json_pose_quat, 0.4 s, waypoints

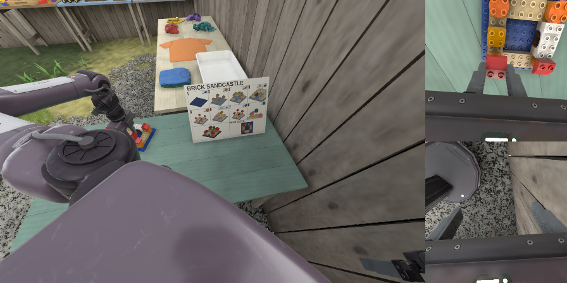R 315 -266 286, 0 0 -100, 70 -71 0, 110. L 185 627 98, 0 -1 -100, 88 47 -1, 30. Base. Head 39 55. Camera 108 47 659, 44 36 -82, 63 -78 0
{"right": {"position": [0.315, -0.266, 0.286], "rotation": [0.000, -0.925, -0.381, -0.001], "gripper": 0.110}, "left": {"position": [0.185, 0.627, 0.098], "rotation": [0.001, 0.516, 0.857, -0.004], "gripper": 0.030}, "base": [0.000, 0.000, 0.000], "head": [0.684, 0.967]}

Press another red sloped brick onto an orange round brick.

{"right": {"position": [0.315, -0.265, 0.286]}, "left": {"position": [0.143, 0.700, 0.076], "rotation": [0.000, 0.515, 0.857, -0.002], "gripper": 0.000}, "head": [0.682, 0.967]}
